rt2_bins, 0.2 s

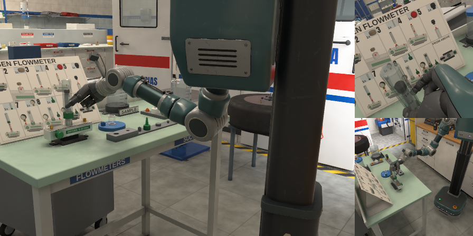R 656 -333 132, 68 45 -58, 55 -84 -1, 15, tips 15 26 124, 16 66 125, 6 45 63, -10 43 56, -22 42 51. Base. Camera -106 652 395, 34 -91 -25, -94 -35 2

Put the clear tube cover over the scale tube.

0 128 128 122 128 128 128 253 128 128 128 128 128 128 128 128 128 128 128 128 128 128 128 128 128 128
